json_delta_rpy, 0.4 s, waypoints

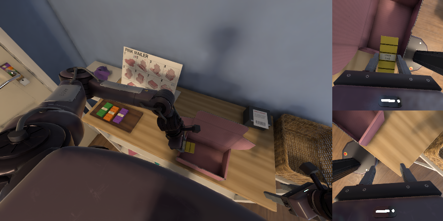R 298 -319 174, 17 18 -97, 70 -72 -1, 65. L 337 45 120, 7 -33 -94, -98 -22 0, 47. Base. Camera 119 29 701, 51 24 -82, 42 -91 0

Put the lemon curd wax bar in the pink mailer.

{"right": {"position": {"x": -0.5, "y": -1.1, "z": -0.3}}, "left": {"position": {"x": 5.6, "y": -95.3, "z": -30.9}, "rotation": {"roll": -0.4, "pitch": -0.2, "yaw": -11.7}, "grip": 0.35}, "base": {"forward": 0.5, "left": 0.3, "turn_left": 0.0}}
